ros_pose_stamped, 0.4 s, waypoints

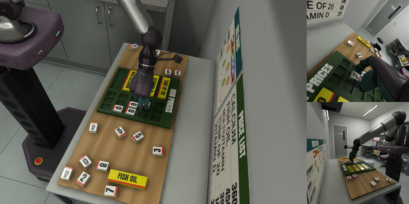R 551 -52 60, 0 0 -100, 0 -100 0, 21, tips 15 29 124, 24 65 126, 7 65 125, -10 43 56, -22 42 51. Base. Camera 642 -515 682, -8 61 -79, 97 22 7
pose: {position: {x: 0.5507, y: -0.0520, z: 0.0605}, orientation: {x: 1.000, y: 0.000, z: 0.002, w: 0.002}}
gripper: {position: 0.0206}
thumb: {thumb_x: 0.0151, thumb_y: 0.0290, thumb_z: 0.1242}
index: {index_x: 0.0236, index_y: 0.0648, index_z: 0.1255}
middle: {middle_x: 0.0066, middle_y: 0.0646, middle_z: 0.1255}
ring: {ring_x: -0.0101, ring_y: 0.0433, ring_z: 0.0557}
little: {little_x: -0.0218, little_y: 0.0419, little_z: 0.0508}
base: {forward: 0.0000, left: 0.0000, turn_left: 0.000}

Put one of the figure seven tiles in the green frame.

pose: {position: {x: 0.5514, y: -0.0534, z: 0.0586}, orientation: {x: 1.000, y: -0.002, z: 0.001, w: 0.002}}
gripper: {position: 0.0059}
thumb: {thumb_x: 0.0168, thumb_y: 0.0479, thumb_z: 0.1180}
index: {index_x: 0.0227, index_y: 0.0542, index_z: 0.1226}
middle: {middle_x: 0.0057, middle_y: 0.0544, middle_z: 0.1215}
ring: {ring_x: -0.0104, ring_y: 0.0427, ring_z: 0.0558}
little: {little_x: -0.0214, little_y: 0.0418, little_z: 0.0507}
base: {forward: 0.0000, left: -0.0001, turn_left: 0.000}
